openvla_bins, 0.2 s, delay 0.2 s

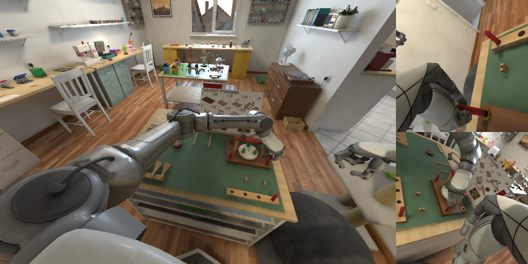R 522 134 463, 0 75 66, -51 -57 65, 6, tips 17 35 123, 18 67 124, 7 47 80, -11 44 71. L 376 128 684, 31 59 75, -57 -52 64, 1, tips 17 -39 134, 17 -64 135, 7 -49 68, -11 -47 60. Base. Camera 649, 0 -75 -66

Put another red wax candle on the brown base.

128 128 128 128 128 128 15 128 128 128 128 128 128 128 128 128 128 128 128 128 130 130 128 127 129 0 128 128 128 128 128 128 128 128 128 128 128 128 128 128 128
